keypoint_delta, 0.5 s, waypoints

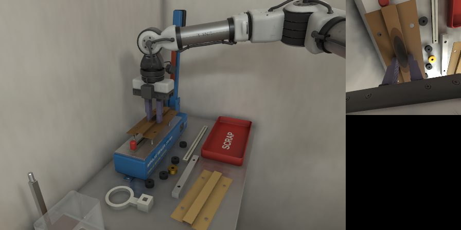R -56 306 625, 0 100 0, 92 0 -39, 22. Base. Camera 428, 0 43 90, 100 0 0

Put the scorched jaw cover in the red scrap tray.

R696527537506500497495500503 B500500500
